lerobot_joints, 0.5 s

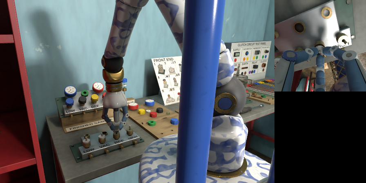R joints -61 23 -32 126 20 36 143, 364 193 63, 0 -1 -100, -62 -78 1, 10, tips 0 -14 145, 13 7 145, -10 6 145. Torso joints 513. Base. Camera -306 328 407, 91 -30 -29, -31 -95 -1
{"j1.pos": -61.0, "j2.pos": 23.5, "j3.pos": -32.2, "j4.pos": 125.8, "j5.pos": 19.9, "j6.pos": 36.1, "j7.pos": 143.1, "grip.pos": 7, "thumb_x.pos": 0.0, "thumb_y.pos": -13.7, "thumb_z.pos": 145.4, "index_x.pos": 12.7, "index_y.pos": 6.9, "index_z.pos": 145.2, "middle_x.pos": -9.8, "middle_y.pos": 5.5, "middle_z.pos": 145.0, "t1.pos": 513.5, "forward.pos": 0.0, "left.pos": 0.0, "turn_left.pos": 0.0}

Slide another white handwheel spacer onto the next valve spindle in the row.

{"j1.pos": -60.2, "j2.pos": 24.6, "j3.pos": -31.3, "j4.pos": 126.1, "j5.pos": 21.1, "j6.pos": 34.8, "j7.pos": 142.0, "grip.pos": 0, "thumb_x.pos": 0.0, "thumb_y.pos": -8.1, "thumb_z.pos": 142.8, "index_x.pos": 5.2, "index_y.pos": 2.6, "index_z.pos": 141.0, "middle_x.pos": -0.9, "middle_y.pos": 0.6, "middle_z.pos": 140.0, "t1.pos": 513.5, "forward.pos": 0.2, "left.pos": 0.0, "turn_left.pos": 0.0}
